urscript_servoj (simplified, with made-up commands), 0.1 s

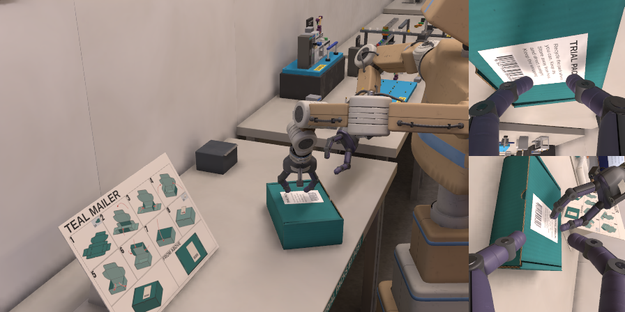R joints 71 65 -123 134 21 -13 74, 339 -122 943, 50 79 -35, 49 7 87, 45, tips 0 -31 146, 0 30 147. L joints 97 4 -110 71 -46 21 -16, 450 -18 911, -1 -45 -89, 100 -2 0, 36, tips 0 30 149, 0 -23 148. Torso joints 503. Base. Camera 568 1456 1662, 4 -92 -40, -100 -3 -3
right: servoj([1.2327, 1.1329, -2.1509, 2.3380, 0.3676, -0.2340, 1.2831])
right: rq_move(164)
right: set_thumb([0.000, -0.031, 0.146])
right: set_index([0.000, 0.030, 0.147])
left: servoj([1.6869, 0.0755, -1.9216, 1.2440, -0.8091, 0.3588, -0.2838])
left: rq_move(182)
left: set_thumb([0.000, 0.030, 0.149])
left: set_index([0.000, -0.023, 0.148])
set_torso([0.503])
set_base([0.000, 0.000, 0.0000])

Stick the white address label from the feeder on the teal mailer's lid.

right: servoj([1.2307, 1.1313, -2.1505, 2.3353, 0.3688, -0.2311, 1.2833])
right: set_index([0.000, 0.031, 0.147])
left: servoj([1.6885, 0.0763, -1.9188, 1.2504, -0.8119, 0.3583, -0.2800])
left: rq_move(211)
left: set_thumb([0.000, 0.019, 0.146])
left: set_index([0.000, -0.019, 0.147])
set_base([0.000, 0.000, -0.0004])
